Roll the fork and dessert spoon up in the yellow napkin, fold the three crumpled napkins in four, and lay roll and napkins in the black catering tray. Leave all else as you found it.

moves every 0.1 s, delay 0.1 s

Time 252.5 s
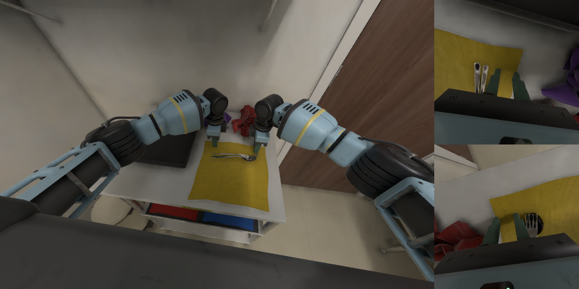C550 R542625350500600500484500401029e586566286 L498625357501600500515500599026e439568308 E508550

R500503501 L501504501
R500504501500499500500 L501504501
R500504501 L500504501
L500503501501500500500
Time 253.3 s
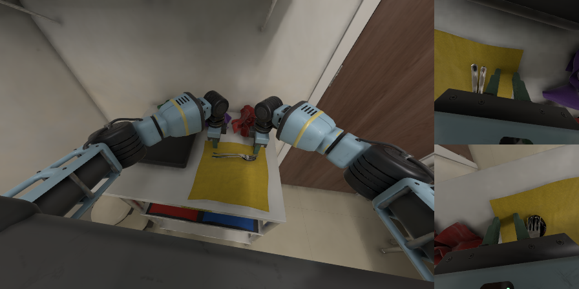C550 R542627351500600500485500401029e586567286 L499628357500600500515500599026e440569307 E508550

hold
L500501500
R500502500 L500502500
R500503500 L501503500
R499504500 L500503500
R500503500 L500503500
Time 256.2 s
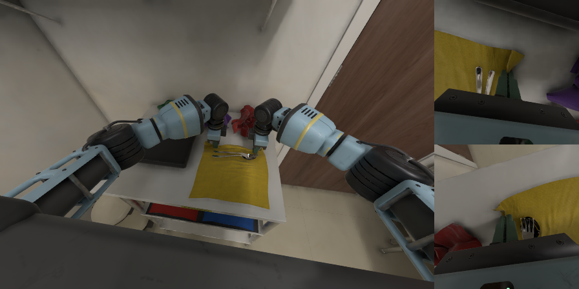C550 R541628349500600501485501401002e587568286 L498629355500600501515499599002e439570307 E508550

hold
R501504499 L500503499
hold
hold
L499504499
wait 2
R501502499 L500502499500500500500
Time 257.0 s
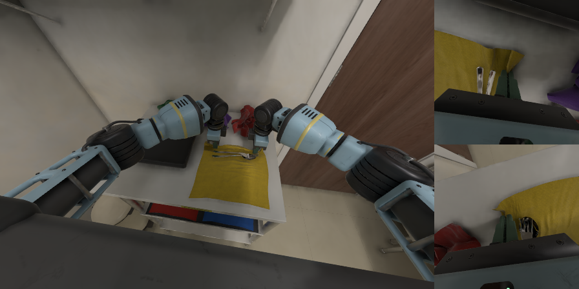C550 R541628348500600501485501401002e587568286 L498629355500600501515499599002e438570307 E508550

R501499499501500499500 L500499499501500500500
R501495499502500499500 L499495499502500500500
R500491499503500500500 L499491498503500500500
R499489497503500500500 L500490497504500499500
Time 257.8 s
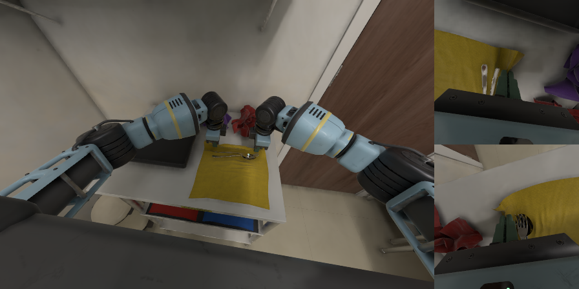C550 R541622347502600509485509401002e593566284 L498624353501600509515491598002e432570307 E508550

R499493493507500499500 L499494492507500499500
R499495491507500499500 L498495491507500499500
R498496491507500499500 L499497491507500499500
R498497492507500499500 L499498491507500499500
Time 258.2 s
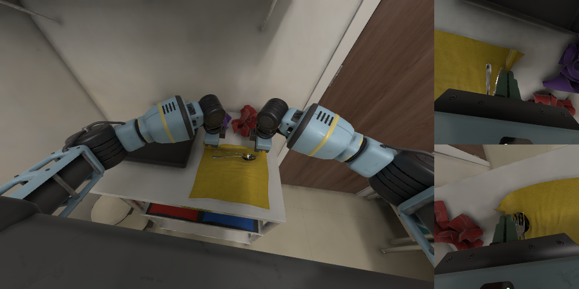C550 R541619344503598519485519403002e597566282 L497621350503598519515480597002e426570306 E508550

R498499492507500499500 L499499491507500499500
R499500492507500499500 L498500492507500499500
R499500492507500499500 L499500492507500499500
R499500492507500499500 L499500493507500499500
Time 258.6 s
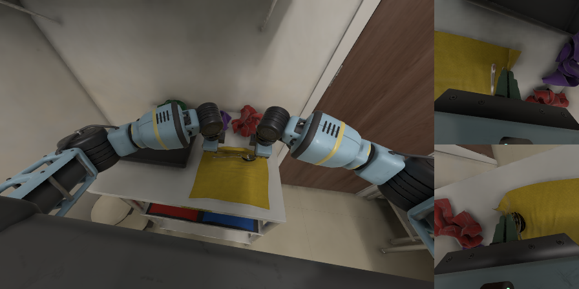C550 R540618340505595530485530406002e601567279 L497620346504595530514470594002e422572305 E508550

R499500492507500499500e507499496 L499501493507500499500
R498500492507500499500 L499501493507500499500
R498499494506500499500 L499500493506500499500
R499500495504500499500 L499500495504500500500
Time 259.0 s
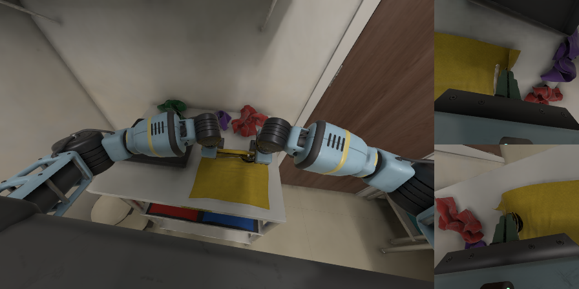C550 R540618337506591540486541410002e605567277 L496620343506591540514459590002e418573304 E508550

R500500497 L500501497503500500500
R500501498501500500500 L500501499
hold
hold
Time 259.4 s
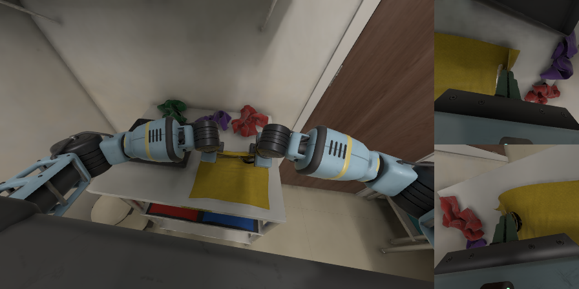C550 R539618335507590544486544411002e605568276 L496620341506589544513455588002e417574303 E508550

L500500500
hold
hold
hold
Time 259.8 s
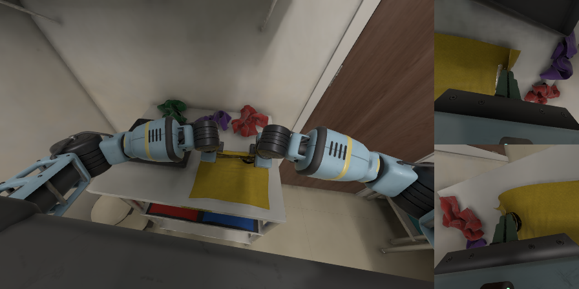C550 R539618335507589544486545412002e605568276 L496620341506589544513455588002e417574303 E508550

hold
hold
hold
hold
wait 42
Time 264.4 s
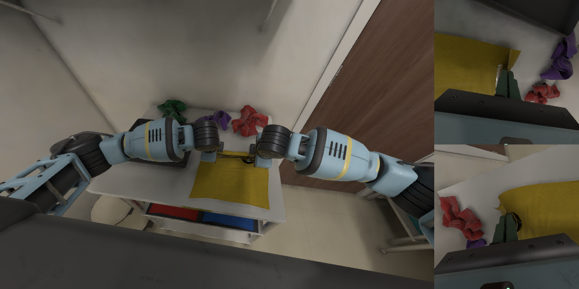C550 R539618335507589544486545412002e605568276 L496620341506589544513455588002e417574303 E508550

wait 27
R500500499501500499500 L500500499501500500500
R500500497502500499500 L500500497503500499500
R499500495504500500500 L499501495504500499500
R499500494505500500500 L499501494504501499500e495499499
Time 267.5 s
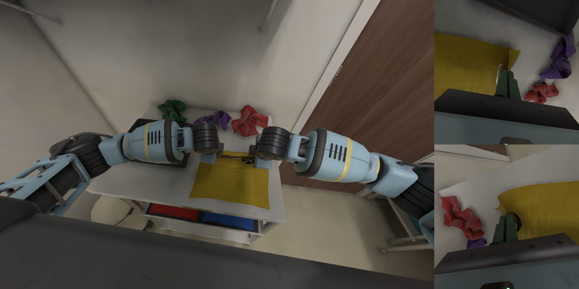C550 R539618334508588546486547413002e606568276 L496620340507588547513453587002e417575303 E508550

R499501493506500499500 L499502493505501499500
R499502492506499498500 L499502492507500499500
R499503492506499499500 L498504492506500500500
R499503492506500499500 L498504493506500500500
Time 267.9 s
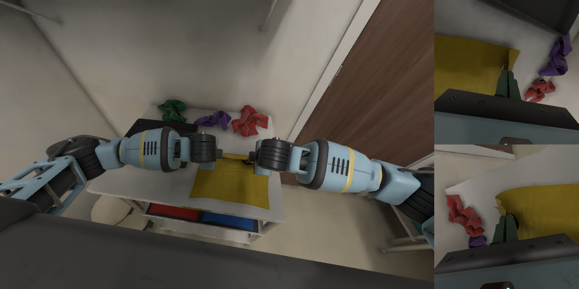C550 R539619331509584554488555417002e607570274 L496621337509584554513445583002e414575302 E508550

R498504492505500499500 L499504493506500499500
R498504493505500499500 L499504492505500499500
R499505494504500499500 L499504493504500499500
R499505495503500500500 L500504495504500499500
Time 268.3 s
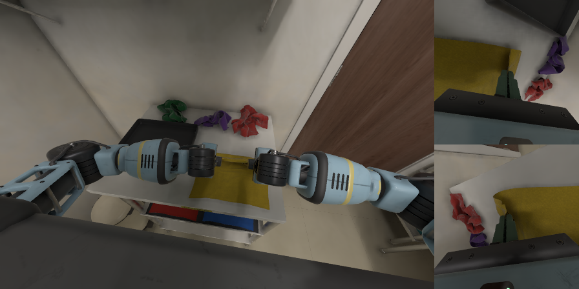C550 R538620328510579561488561422002e608573273 L495623334509579561512439578002e413578300 E508550

R500504496503500500500 L500504497
R500503497 L500503498502500500500
hold
L500501499
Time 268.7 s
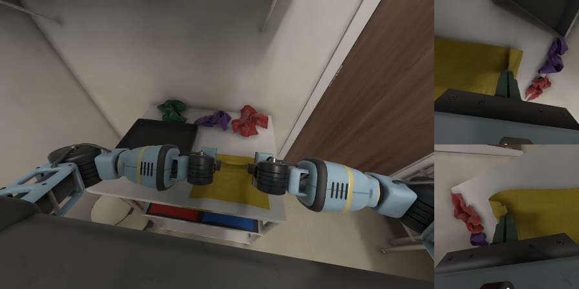C550 R538622327510577563488564424002e608574272 L495624332510576564512436576002e413580299 E508550

hold
R500500500
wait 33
R500501499501500500500 L499498497
R500501498 L499497495
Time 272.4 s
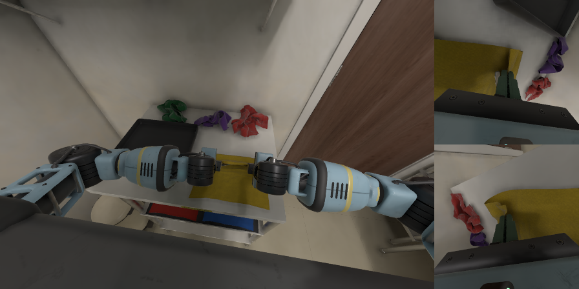C550 R538622327510577563488564424002e608575272 L495624332510576564512436576002e413580299 E508550

R500501498 L499497494
R499501498 L499498494
hold
hold
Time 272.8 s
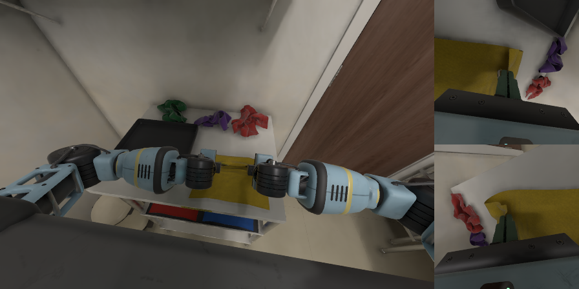C550 R538622326510576564488564424002e608575271 L494623330510576564512436576002e412580299 E508550

hold
hold
R500500500500500500509 L500499500500500500509
hold
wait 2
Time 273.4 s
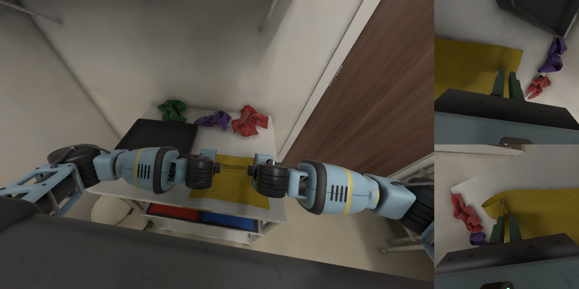C550 R538622326510576564488564424011e608575271 L494623330510576564512436576011e412580299 E508550

R500500500500500500511 L500500500500500500511
hold
hold
hold
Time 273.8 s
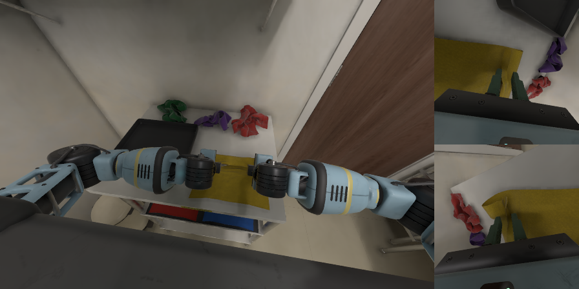C550 R538622326510576564488564424022e608575271 L494623330510576564512436576022e412580299 E508550

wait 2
R500497497 L499498497499499500500
R500494494499500500500 L499496494498499500503
R499491491498500500500 L499493491498500500500
R498491488497500500503 L498492488497500501500
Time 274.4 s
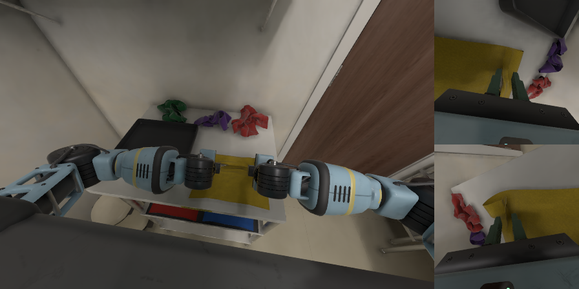C550 R538621324510577563488564424022e608575271 L494622328509578562511437577025e412580299 E508550

R497492485494500501500 L497492486494500501500
R497494484491501501500 L498493486491500501500
R497495484490501501500e500493503 L498494487490500502500
R497496485489500502500 L498495487489500502500
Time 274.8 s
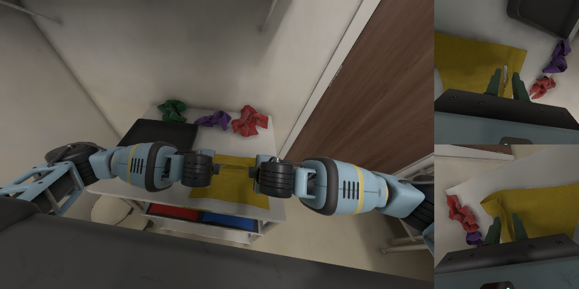C550 R537618317509583555487555418025e608574272 L493618322508584554512445583025e412579300 E508550

R498496485489500502500 L498495488489500501503
R498498485489500502500 L497497488489500502500
R498498485489500502503 L497497488489500502500
R498499485489500501500 L498498488489500502500
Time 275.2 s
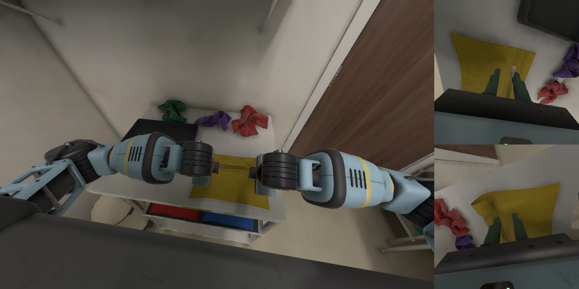C550 R536616311506591540486541410025e608572273 L492617317506592540514460591028e413578300 E508550

R498501485489500501500 L498500488490500502500
R497502486489500502500 L498502487490500501500
R497503486489500502500 L498504486489500501500
R498504486490500502500 L498504486489500502500e501499502
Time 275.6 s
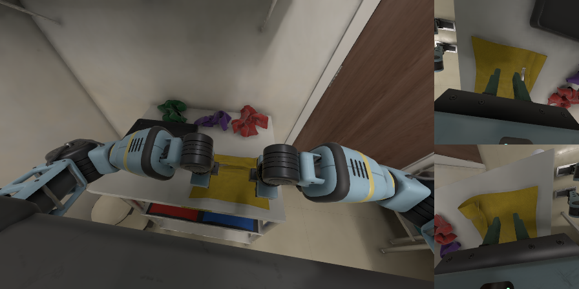C550 R535617304504597525485525404028e608572273 L491617311504597525515475596028e413578301 E508550

R498506485489500502500 L498506486489500502500e500494504
R498507486489500501500 L498507487489500502500e499492504
R498507488491500501500 L498507488490499501500e499496501
R498508490492500501500 L498507488492500501500
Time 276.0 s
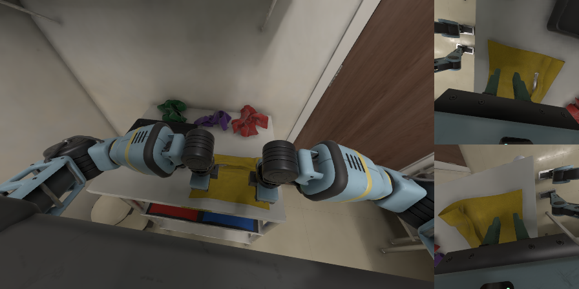C550 R534619298502600509485509402028e607573273 L490619305501600508515492598028e413576301 E508550

R499506492494500501500 L498506491494500501500
R499504494495500501500 L499505494496500501500
hold
L500501499499500500500
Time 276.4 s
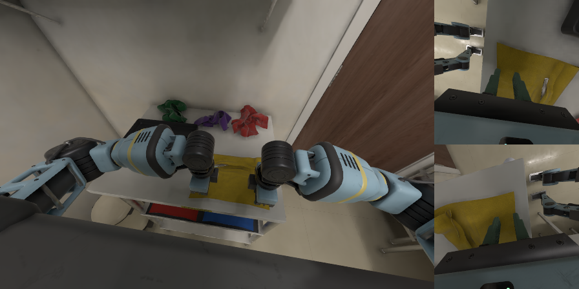C550 R533622295500600500485500401028e607575272 L489622301500600500515500599028e413577301 E508550

R500500500
hold
hold
R500502499 L500501500
R500503499500500500497 L500503500500500500497
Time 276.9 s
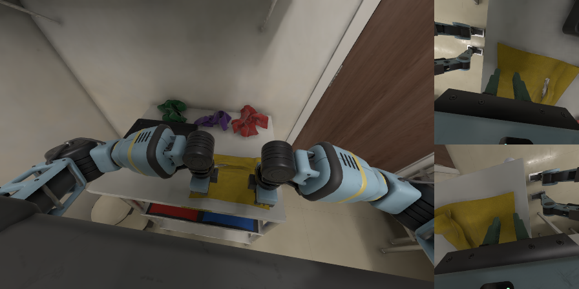C550 R533622295500600500485500401028e607575272 L489622301500600500515500599028e413577301 E508550

R500504499 L500505499
R500506499 L500506498
R500508498 L499507498
R500508498500501500497 L499508498500500500497
